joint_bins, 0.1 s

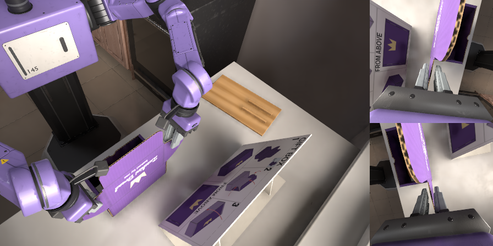R joints 117 14 56 47 109 101 -102, 644 -119 199, -1 26 -97, 100 8 1, 18. L joints 120 24 58 62 106 95 -86, 622 139 198, 2 -26 -97, -100 -8 0, 18. Torso joints 641. Base. Camera 900 -102 828, -40 40 -83, 63 77 7

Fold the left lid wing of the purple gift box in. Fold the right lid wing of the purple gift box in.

128 128 128 128 128 128 128 40 128 128 128 128 128 128 128 41 128 128 128 128
